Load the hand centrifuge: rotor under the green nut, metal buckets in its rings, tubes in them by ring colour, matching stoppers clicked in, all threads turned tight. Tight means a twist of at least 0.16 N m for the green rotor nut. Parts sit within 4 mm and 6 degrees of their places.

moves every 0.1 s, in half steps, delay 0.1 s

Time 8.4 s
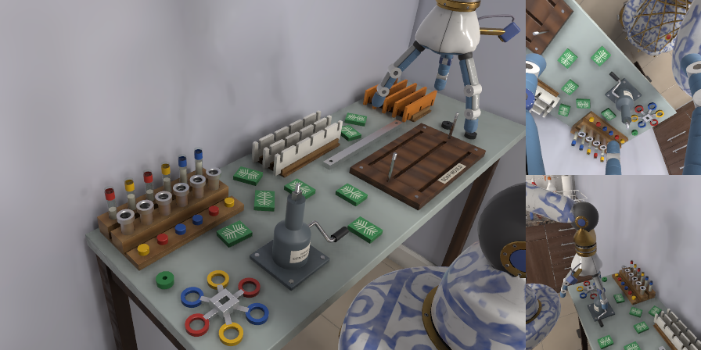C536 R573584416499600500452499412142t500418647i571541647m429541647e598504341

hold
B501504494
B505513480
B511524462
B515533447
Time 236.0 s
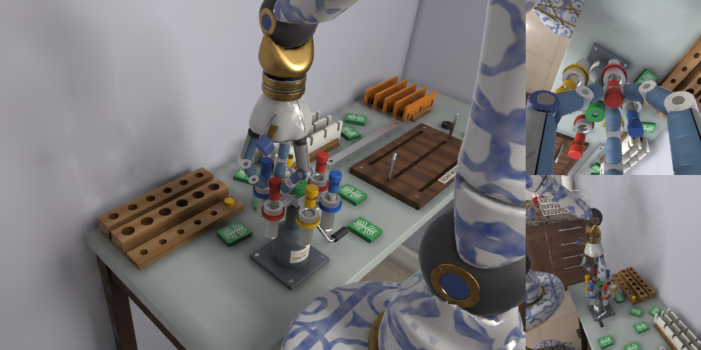C536 R514610394500600500429500571026t500479645i518511645m482511646e556503341

R500482500t500498501i501500501
R499462502
R495442513
R486434531
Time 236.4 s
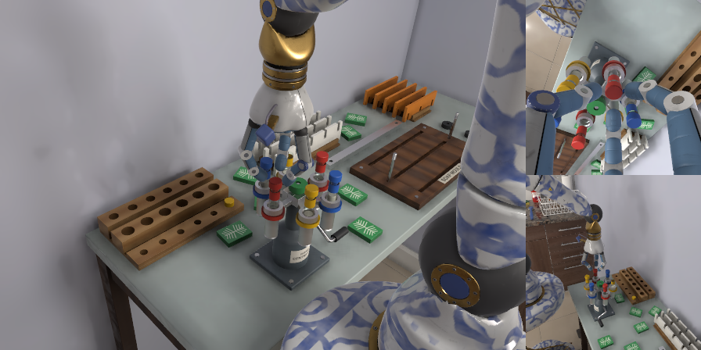C536 R513604394500600500429500570029t500477646i520511646m481511646e558503339

R474460559
R463496582
R458524591
R458536591
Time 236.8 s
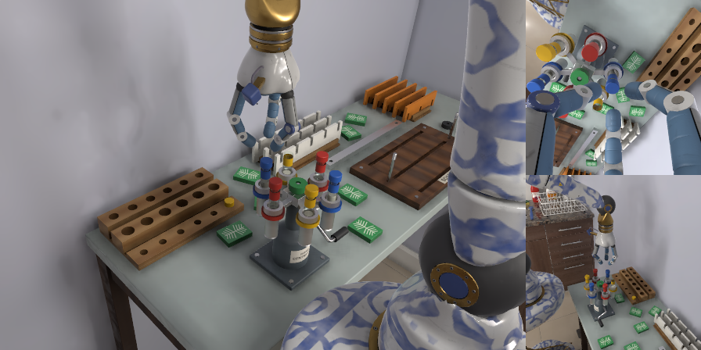C536 R507598407500600500429500570029t500477646i520511646m481511646e553504344

R459542587
R461548588
R463558582
R466570573
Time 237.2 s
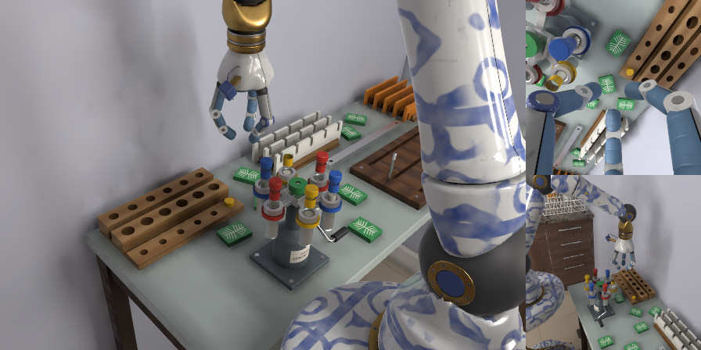C536 R499607426500600499429501570029t500477646i520511646m481511646e539511361

R471582560
R478592547
R484600530
R492602516
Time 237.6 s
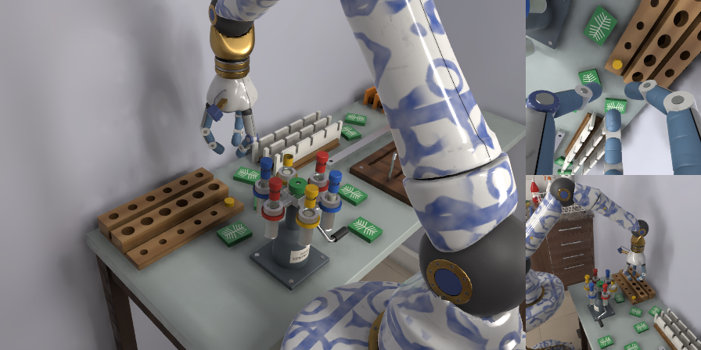C536 R493625437500600499429501570029t500477646i520511646m481511646e530522374

R498596506
R499584502
R500562500
R500542500
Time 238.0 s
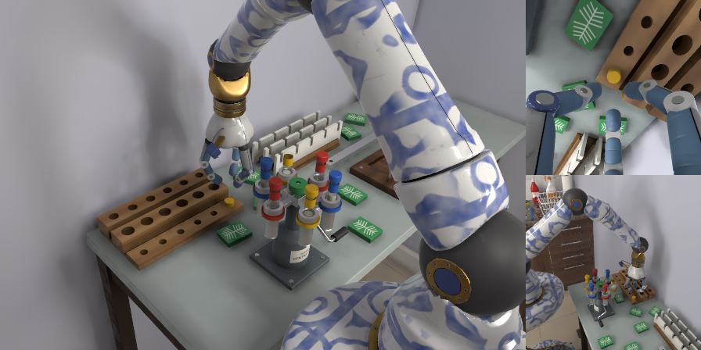C536 R492644439500600500429500571029t500477646i520511646m481511646e524531382

R501520498
R501506498500500500500
hold
hold
R500510500
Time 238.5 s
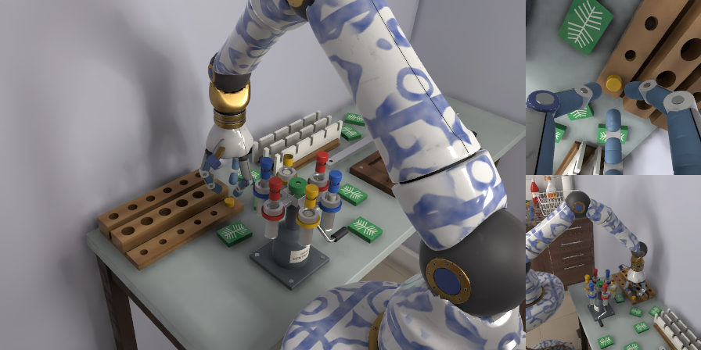C536 R492648438500600500429500571029t500477646i520511646m481511646e523533384

R500522500
R499532502
R500534500
R500530500
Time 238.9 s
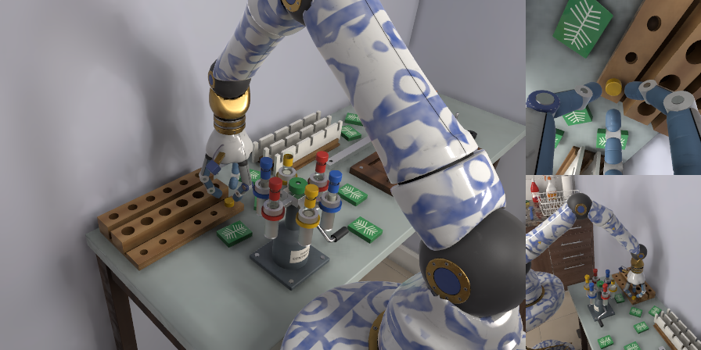C536 R492652439500600500429500571029t500477646i520511646m481511646e522536385

R500522500
R500512500
hold
hold
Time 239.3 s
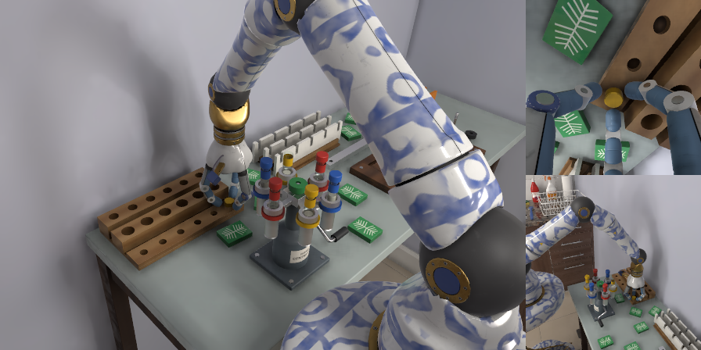C536 R492657439500600500429500571029t500477646i520511646m481511646e521538387

hold
Rt500504500i496498500m504498500
hold
Rt500504500i496498500m504498500
Rt500504500i496498500m504497500
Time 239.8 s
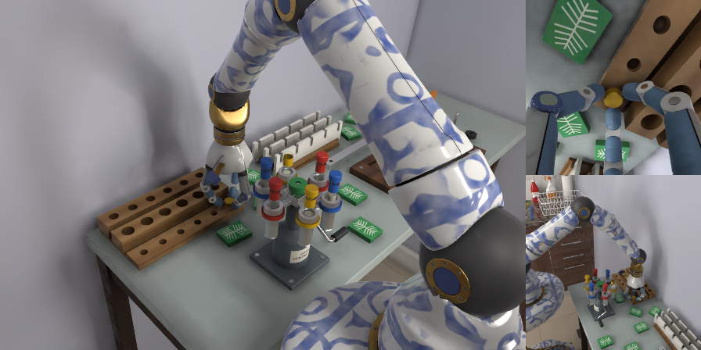C536 R492657439500600500429500571023t500481646i517510647m483510647e521538387

Rt500504500i496498500m504497500
Rt500504500i496497500m504497500
Rt500504498i493496496m507496496
Rt500514492i481489487m519489487
Rt500523486i471483477m529484477
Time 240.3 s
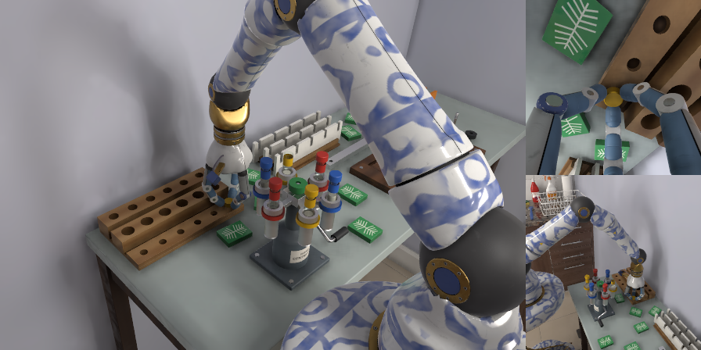C536 R492657439500600500429500571018t500483647i514508647m486508647e521538387

Rt500525485i470483476m530483476
R500490500
R500472500m529484477
R500448500e506474479
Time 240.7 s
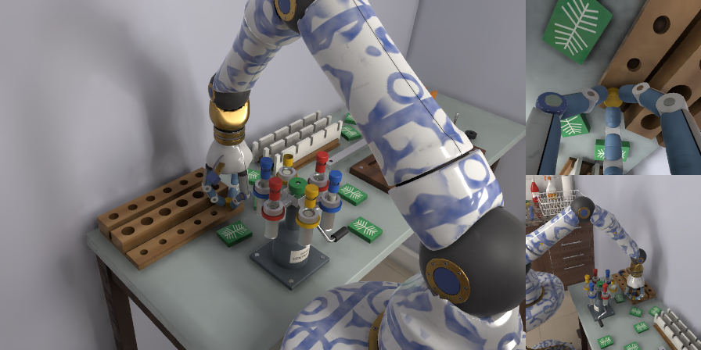C536 R492656439500600500429500571014t500485646i513507646m487507646e521538387

R500426500t500523486e510464472
R503410499e518456468
R508400496
R514398490
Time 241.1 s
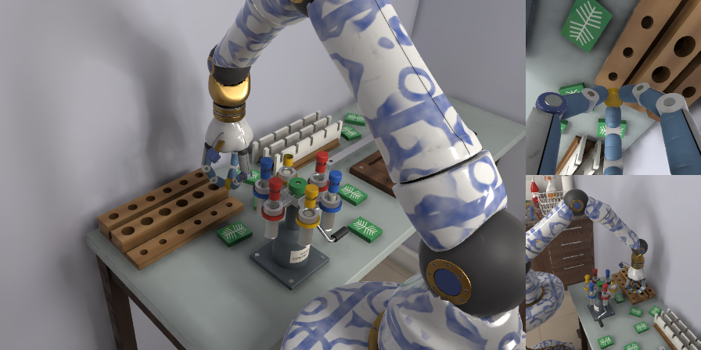C536 R492642439500600500429500571014t500485645i513507646m487507646e524531381

R524400481
R536406471
R551416461
R562430455
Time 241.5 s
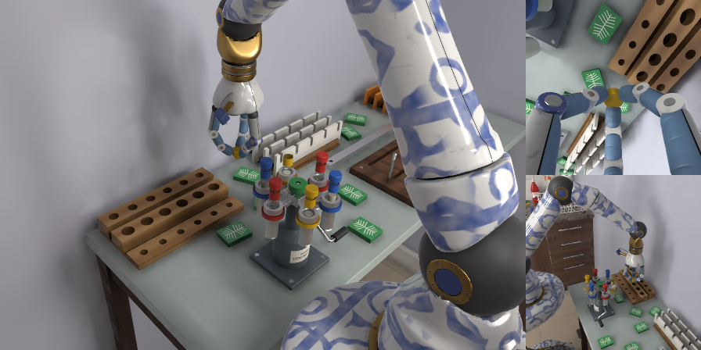C536 R497621435499600500429499570014t500485645i513507646m487507646e532519372

R570440449
R571452447
R566460450
R551470461
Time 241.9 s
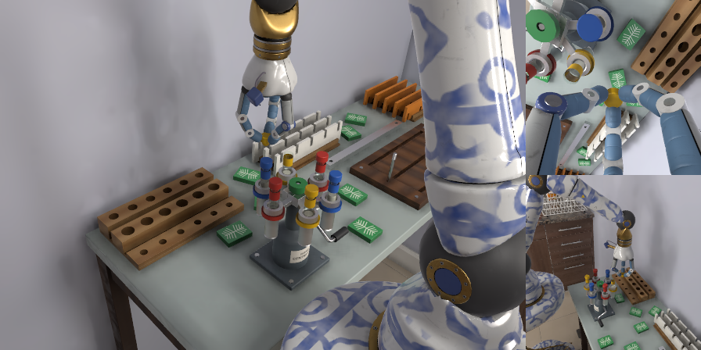C536 R511608425499600501429499570014t500485645i513507646m487507646e544509359

R535480475
R520490486
R512494492
hold
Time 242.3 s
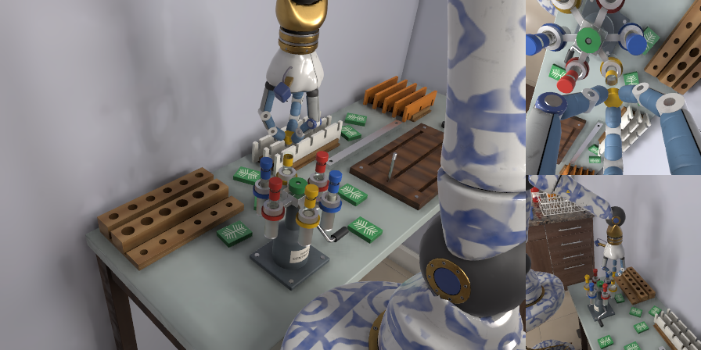C536 R519603419499600500429499571014t500485645i513507646m487507646e550506352

hold
hold
R498512499
R498522499
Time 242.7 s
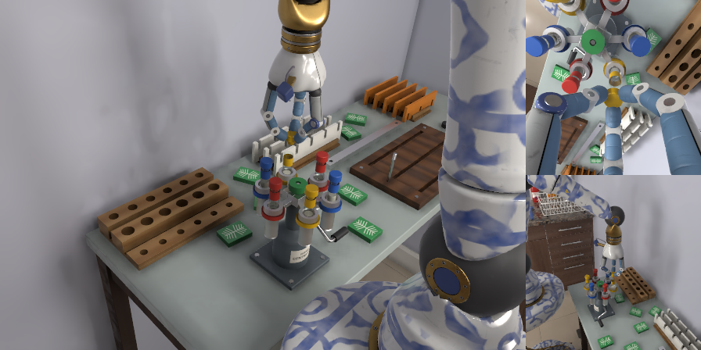C536 R520603418500600500429500570014t500485645i513507646m487507646e551505351

R497524501
R497518501
R498516499
R500514500
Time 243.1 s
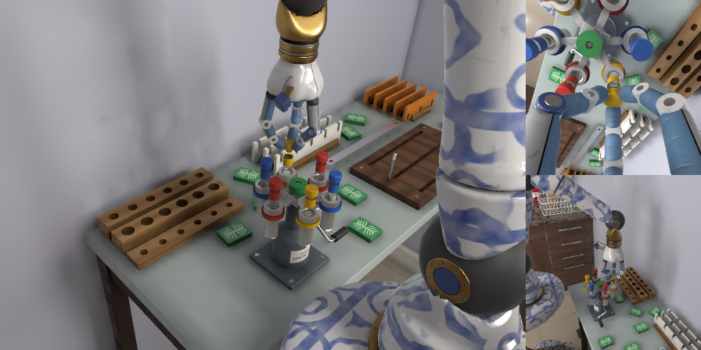C536 R519607418500600500429500571014t500485645i513507646m487507646e549506353

R500508500
hold
hold
hold
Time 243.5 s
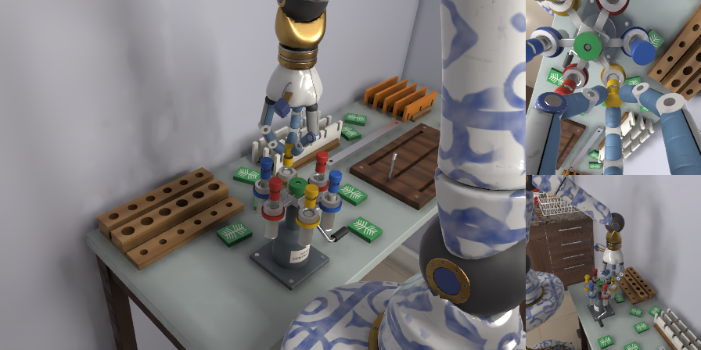C536 R519609418500600500429500571014t500485645i513507646m487507646e549506354

R500508500
R500516500
R500520500
R500522500
hold
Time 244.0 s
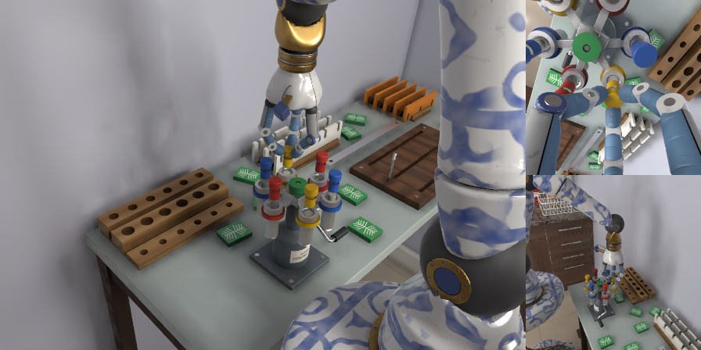C536 R519610418500600500429500570014t500485645i513507645m487507645e548507354

hold
R500512500
R500506500
R500500500
R500496500
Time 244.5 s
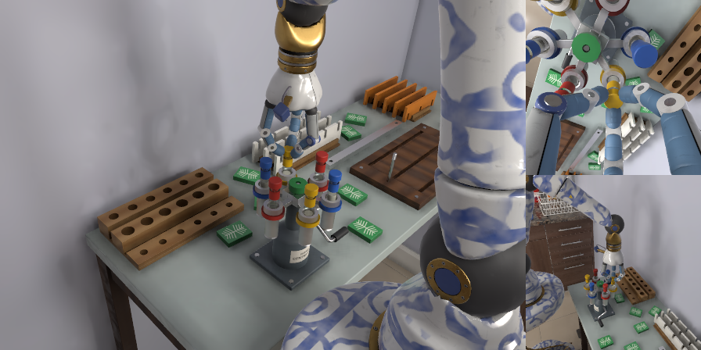C536 R519610418500600500429500570014t500485645i513508645m487508645e548507354

R500496500
hold
hold
Rt500512494i484491491m516491491
Rt500501500i499500500m501500500
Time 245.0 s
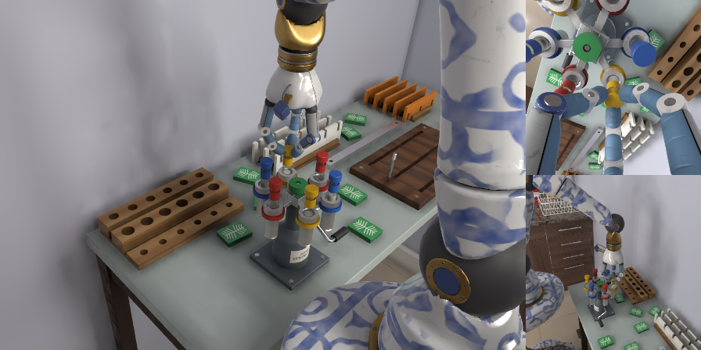C536 R519610418500600500429500571014t500485645i513508645m487508645e549507354

Rt500499500i501500500m499500500
Rt500499500i501500500m499500500
Rt500498499i501500499m499500499
Rt500498499i501501499m499501499
Rt500490500i509505500m492505500
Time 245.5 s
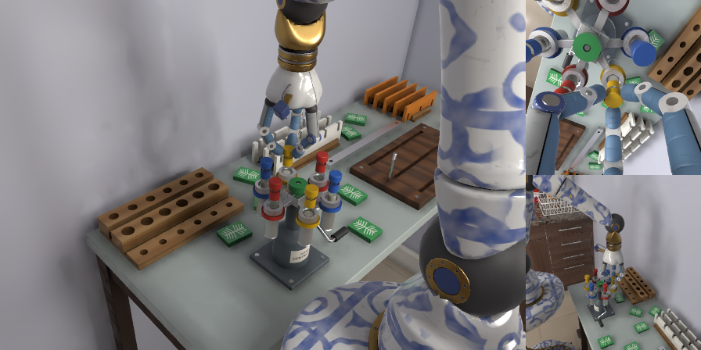C536 R519610418500600500429500571020t500482646i515509646m485509646e549506354

Rt500484501i514508501m486508501
Rt500481501i517510501m483510501
Rt500481501i517510501m483510501
Rt500482500i516510500m483510500
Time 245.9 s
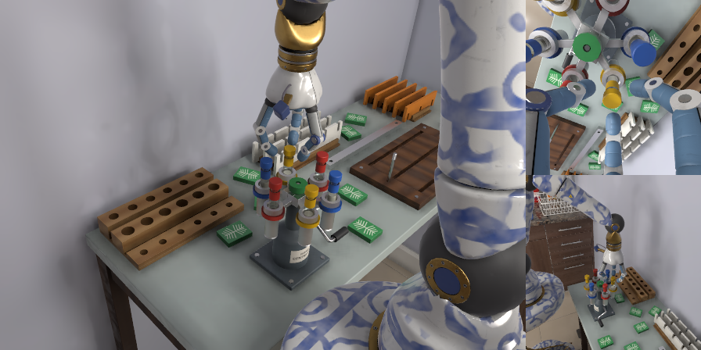C536 R519610418500600500429500571048t500467646i527516647m473515646e549506354

Rt500488500
hold
hold
hold
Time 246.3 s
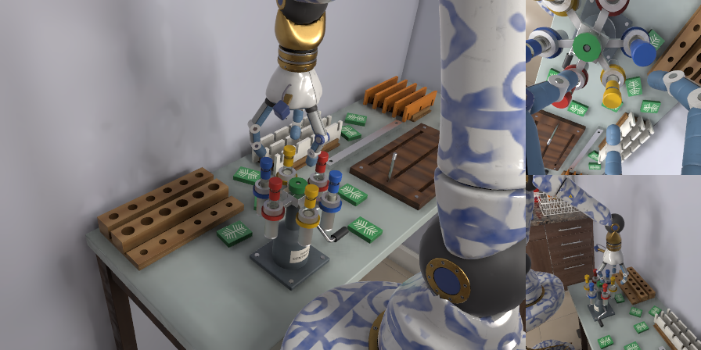C536 R519610418500600500429500571083t500450646i542525647m457525646e549506354

Ri501500500
hold
R500498500
R500490500
R500476500
R501458498
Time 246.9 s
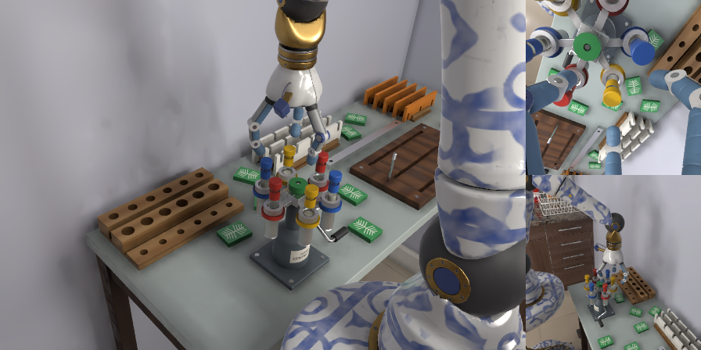C536 R519607418500600500429500571085t500450646i543525647m456525646e549506353

R502442494
R503434480
R503430463
R503430446
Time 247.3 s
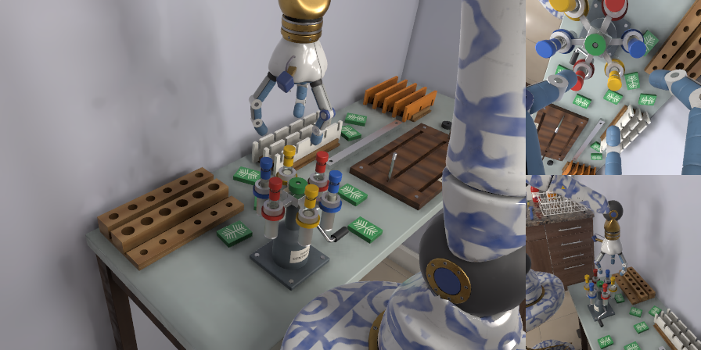C536 R520596415500600500429500570085t500450646i543525647m456525646e553504348

R506434438
R506442438
R505450446
R503460458
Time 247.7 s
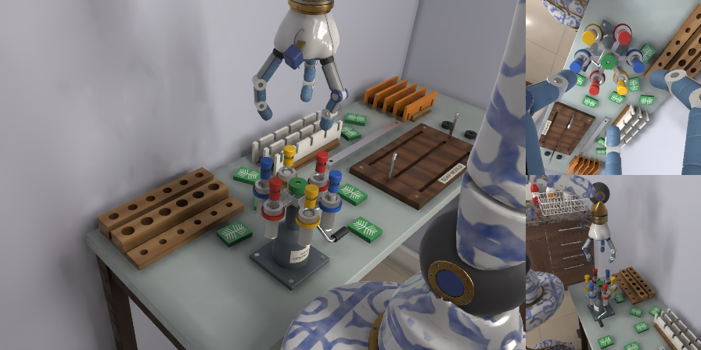C536 R521583403500600501429499570085t500450646i543525647m456525646e562502336

R501472468
R501484481
hold
R500498500
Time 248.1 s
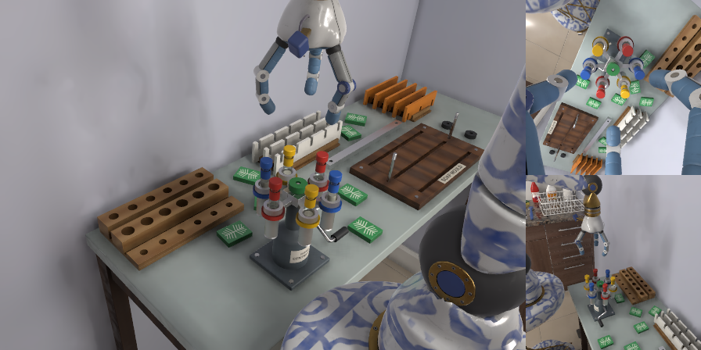C536 R522577397500600500429500570085t500450646i543525647m456525646e567502330

hold
hold
hold
hold
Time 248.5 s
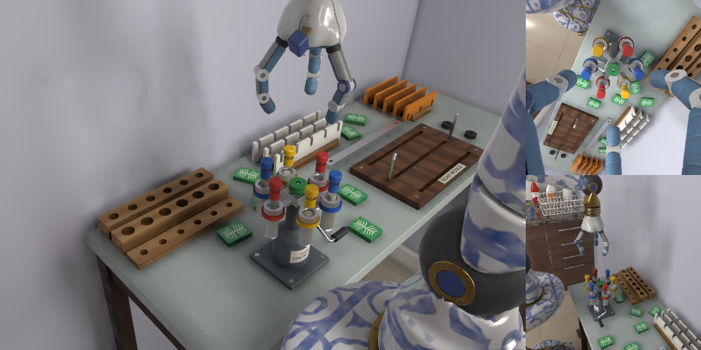C536 R521577397500600500429500570085t500450646i543525647m456525646e567502331

hold
hold
hold
hold
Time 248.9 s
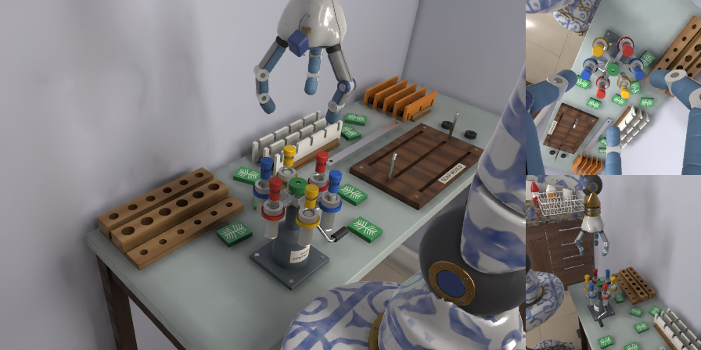C536 R521577397500600500429500570085t500450646i543525647m456525646e567502331

done
